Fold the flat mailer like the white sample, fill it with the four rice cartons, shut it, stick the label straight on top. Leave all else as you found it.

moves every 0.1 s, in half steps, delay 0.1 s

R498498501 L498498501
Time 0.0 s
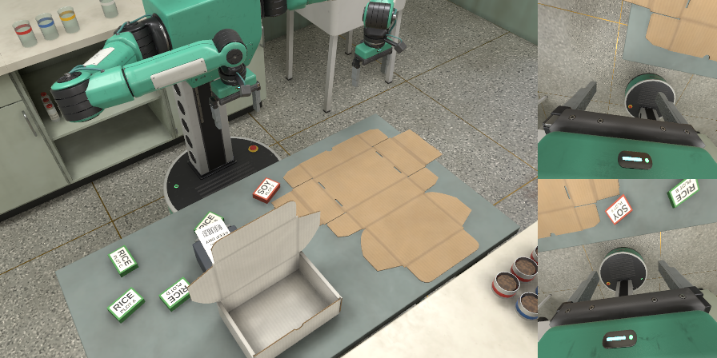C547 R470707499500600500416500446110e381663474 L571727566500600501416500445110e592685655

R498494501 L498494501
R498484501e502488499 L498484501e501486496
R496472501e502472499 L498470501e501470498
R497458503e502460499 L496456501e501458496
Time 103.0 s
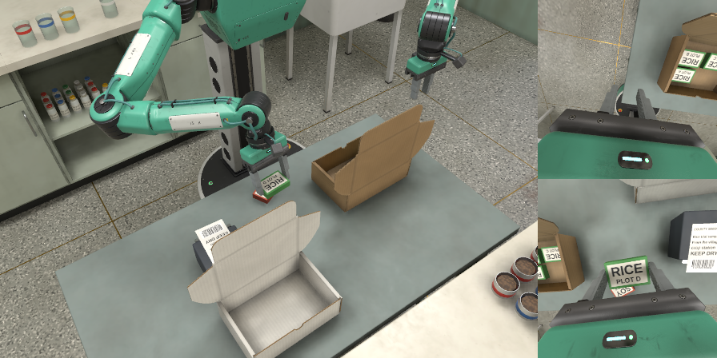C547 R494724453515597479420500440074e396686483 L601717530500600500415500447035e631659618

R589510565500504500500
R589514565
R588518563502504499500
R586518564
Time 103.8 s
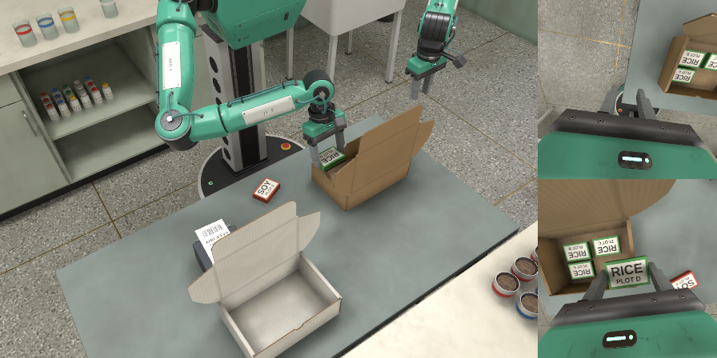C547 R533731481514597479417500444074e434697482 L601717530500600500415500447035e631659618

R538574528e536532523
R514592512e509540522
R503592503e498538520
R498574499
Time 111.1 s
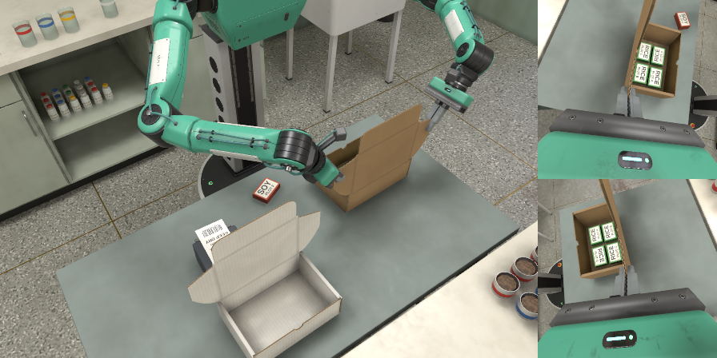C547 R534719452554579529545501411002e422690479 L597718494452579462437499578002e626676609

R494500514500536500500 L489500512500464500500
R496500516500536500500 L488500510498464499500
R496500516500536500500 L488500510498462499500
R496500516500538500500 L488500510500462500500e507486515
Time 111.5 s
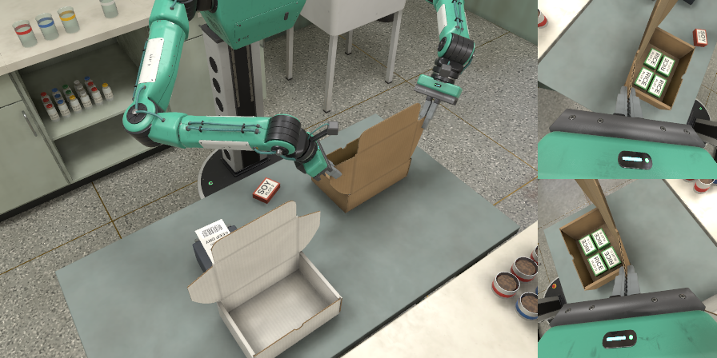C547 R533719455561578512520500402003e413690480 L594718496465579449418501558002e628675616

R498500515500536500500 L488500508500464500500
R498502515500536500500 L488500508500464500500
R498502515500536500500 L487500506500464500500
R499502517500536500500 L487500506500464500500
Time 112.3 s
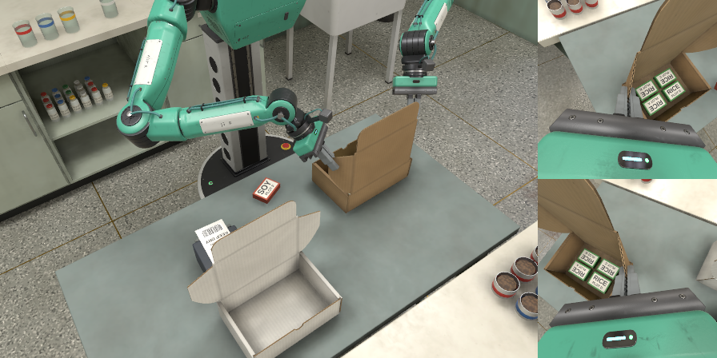C547 R533719461560577476465498406003e409693482 L589719499498577436400503506003e629675618

R503504511502538499500 L486502502499462502500e488512468
R503504511502538499500 L487502500498462501500
R505504511501538498500 L489502499498462501500
R505504509501538498500 L489502499499462502500
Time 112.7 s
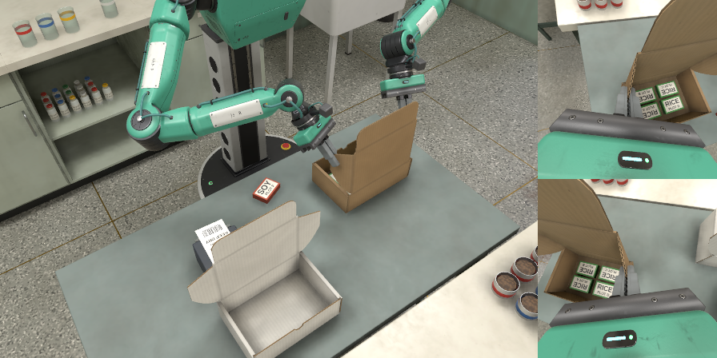C547 R534719464552575461442498419003e414697483 L586719499515576436402502479003e626678613

R505504509501538498500e547516503 L489502499499462502500
R505504509501538498500e547514503 L489502499498462501500
R503506510499534496500 L488504502494466500500
R499510511493530492500 L489508505489470497500
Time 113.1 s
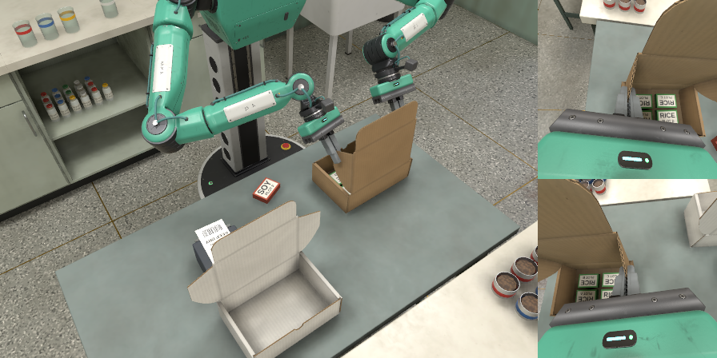C547 R536719466542574447422500437003e423701484 L583719498532574441411501454003e622682604

R492516515483522486500 L488514514483478491500
R487520519476514484500 L487518520475488485500e491528505
R482524518473508481500 L489520524471494481500e496528516
R482524516471504481500 L490522524471496481500
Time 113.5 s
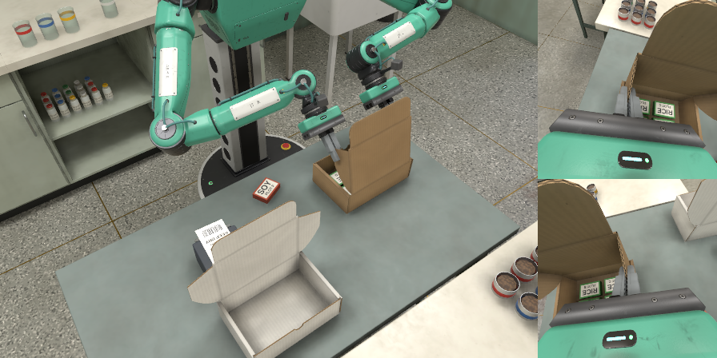C547 R535721470541562433414501449003e424707487 L580721500545562436419499442003e620687602

R482526516471504481500 L492524523471496481500
R481526514471504480500e471532528 L492524523469496480500
R483528513469504480500e473530527 L494526521469496480500
R484528511469504480500e480532529 L495528518469496480500
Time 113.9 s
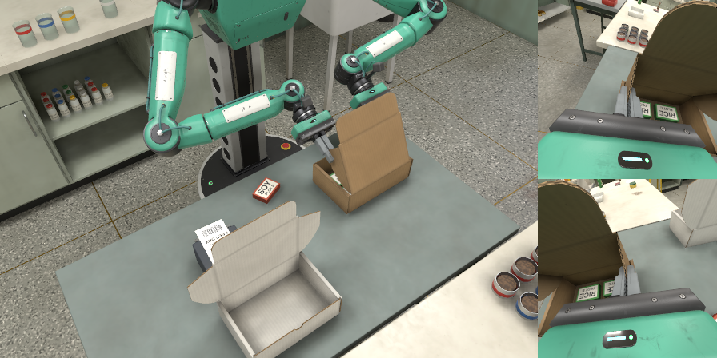C547 R533726474548539422414504449003e417714493 L577726504552540425419497442003e618695606

R486530508471504480500e484534530 L497530518469496480500
R486530508473504481500e487530527 L496528516471496481500
R489520503482504489500 L499518511482496489500
hold
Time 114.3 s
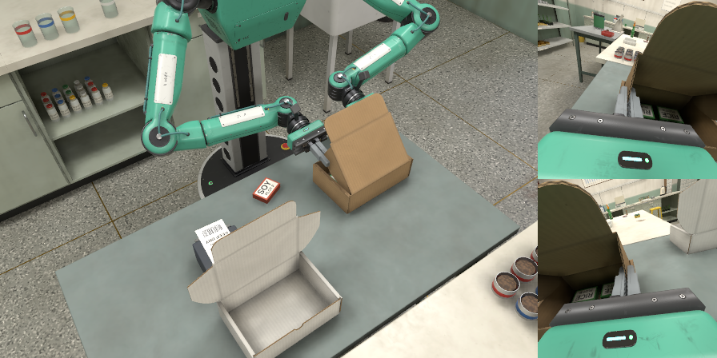C547 R531732477553514416415505448003e412720498 L575732507556514419418496443003e615703608

L506500505
hold
L499498502500500500500
hold
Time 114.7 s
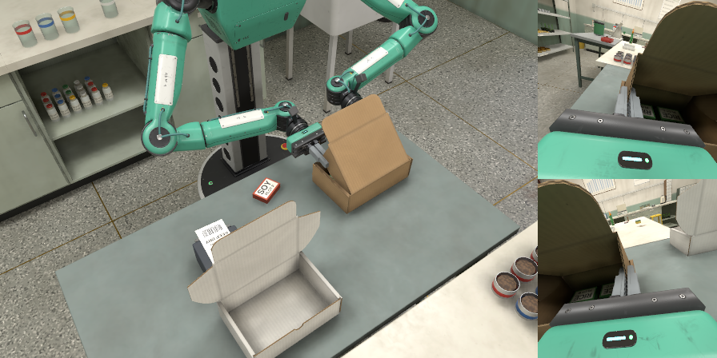C547 R531733477553510416415505447003e412721499 L575733507557511418418496443003e614704608

hold
L502498501
L499498502500500500500
hold
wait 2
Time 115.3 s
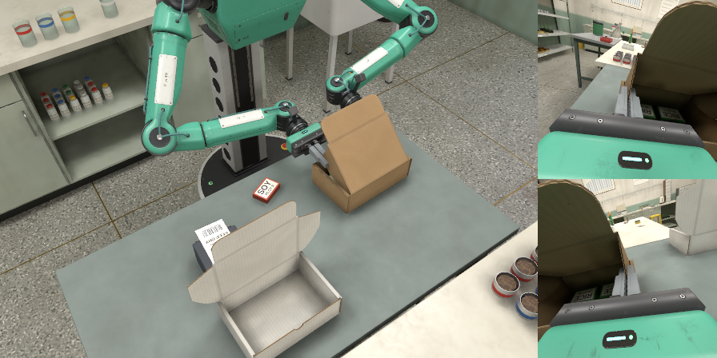C547 R530732477552510415415505448003e412721499 L574732507556511418418497443003e614704608

L501498502498500501517
hold
hold
hold
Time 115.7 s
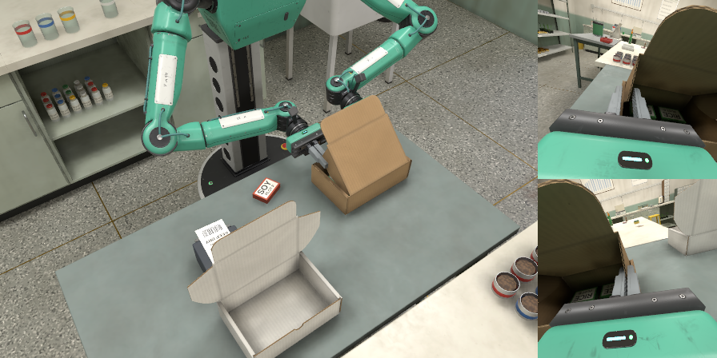C547 R530733477552510415414505449003e412721499 L574732508556510418418496443020e614704608

hold
L488496522501494502500
L470488559501492502500e495514510
L469484564510500499500e507498515
R499500502 L487482541522508496500
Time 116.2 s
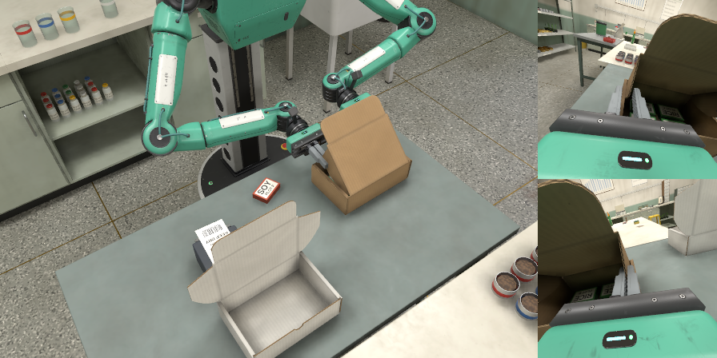C547 R530733477552510415414505449003e412721499 L571731513558511420419496441020e613706609

L502482520531512493500
L508480514533514492500
L510478514534516494500
L511476516534516494500
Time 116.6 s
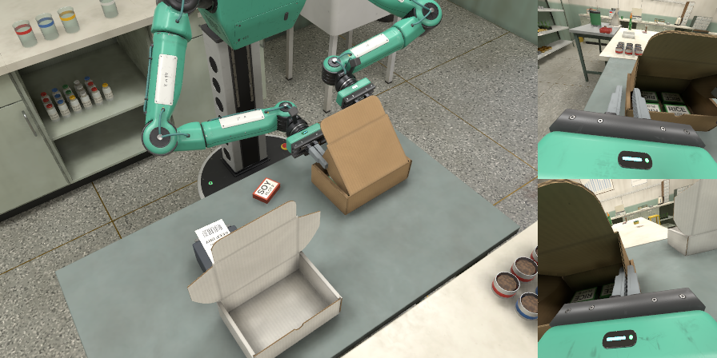C547 R530733477551510415414505449003e412721499 L570728519553525419415511448020e619699613

L511476516533514492500e528440508
L512476513533514492500
L510476514534514494500
L511478516536514493500
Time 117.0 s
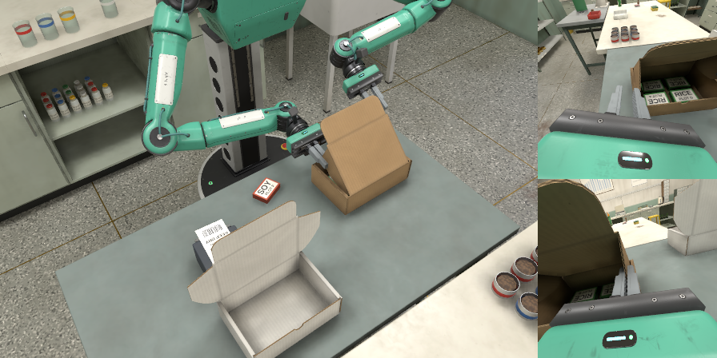C547 R530733477551510415414505449003e412721499 L573723522545543422411526463020e625687616

L510478514536514493500
L510478514534514494500
L510476512534514494500
L509476510534516494500
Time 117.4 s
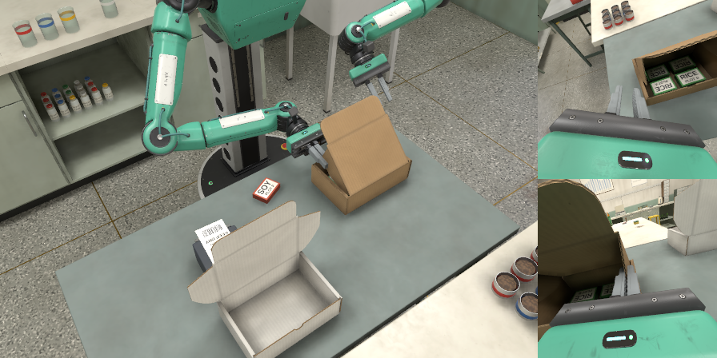C547 R530733477551510415414505449003e412721499 L576719525540560431410538481020e628676617

L509476508534516494500e503446489
L506476505533514492540e503450482
L503466495531518491540e500452479
L501450483527524492535e502448485
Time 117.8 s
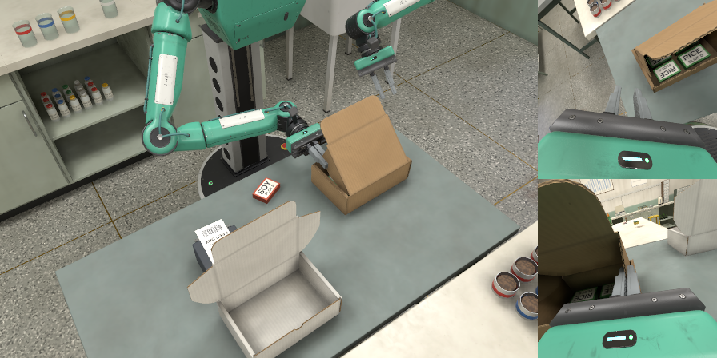C547 R530733477551510415414505449003e412721499 L578714527536574443411545502035e630665616

L498438471523528493500e498444480
L493434462521530494500
L487438456520530492500
L482448453520530492500
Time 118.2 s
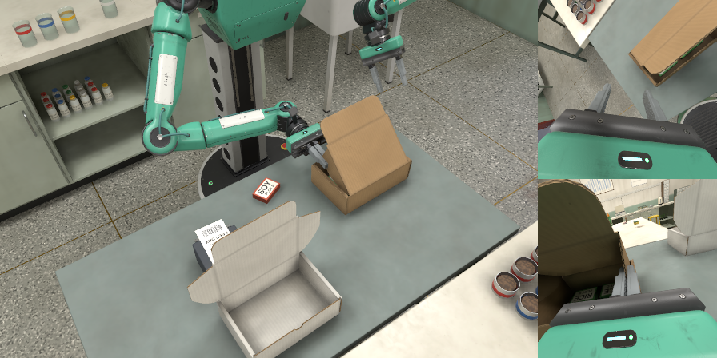C547 R530733477551510415414504449003e412721499 L578702521530582451416547527060e629653611

L475466453520530492500
L469482451520530492500
L460500449520530492500
L453514447520530492500
